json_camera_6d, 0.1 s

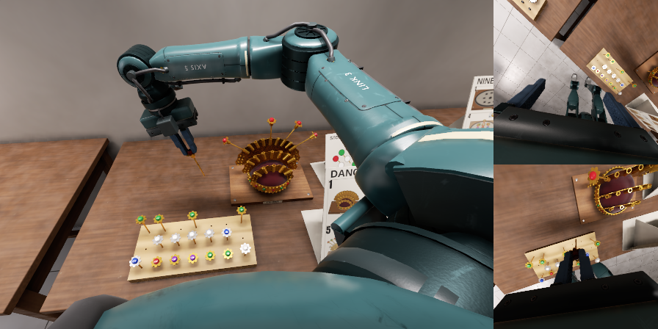R -149 -41 530, 23 68 70, 97 -24 -9, 14. L -409 4 209, 0 70 72, 81 -42 41, 110. Base. Head -36 46. Camera 637, 0 -70 -72
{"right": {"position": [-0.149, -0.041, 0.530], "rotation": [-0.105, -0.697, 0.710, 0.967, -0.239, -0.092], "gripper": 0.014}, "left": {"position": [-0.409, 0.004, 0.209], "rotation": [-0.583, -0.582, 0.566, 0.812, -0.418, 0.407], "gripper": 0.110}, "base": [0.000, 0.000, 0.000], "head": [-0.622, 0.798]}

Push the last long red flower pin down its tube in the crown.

{"right": {"position": [-0.112, -0.080, 0.554], "rotation": [-0.104, -0.704, 0.702, 0.951, -0.278, -0.138], "gripper": 0.000}, "left": {"position": [-0.408, 0.004, 0.209], "rotation": [-0.583, -0.582, 0.566, 0.812, -0.417, 0.407], "gripper": 0.110}, "base": [0.000, 0.000, 0.000], "head": [-0.620, 0.796]}
